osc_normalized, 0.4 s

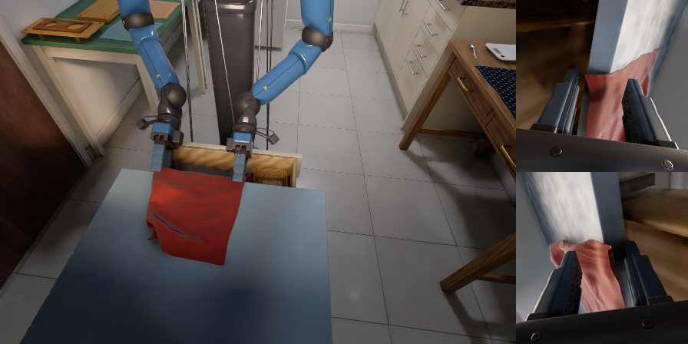R 411 -117 128, 87 0 -50, -50 0 -87, 44. L 410 106 119, 87 0 -50, 50 1 87, 44. Base. Camera 892 199 727, -65 -5 -76, -11 99 3

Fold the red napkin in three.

[-0.032, 0.001, -0.006, 0.000, 0.000, 0.000, 0.19, -0.033, 0.003, 0.018, 0.000, 0.000, 0.000, 0.31, 0.000, 0.000, 0.000]
